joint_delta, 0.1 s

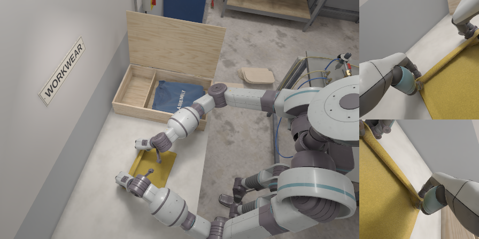R joints 67 21 -79 87 20 -82 53, 753 -11 886, 4 -34 -94, 99 13 0, 0, tips 20 52 151, 28 70 154, 6 67 153. L joints 35 20 -14 91 23 -74 3, 765 237 886, 0 1 -100, -98 19 0, 0, tips 23 -52 152, 30 -70 154, 6 -66 152. Torso joints 560. Base. Camera 459 533 2146, 10 -54 -84, -96 -28 6

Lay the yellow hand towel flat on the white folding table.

R498501500498499504501503t501493502i502501500m500504501 L499500500498499503499503t498507502i500499500m500495502 B500500500
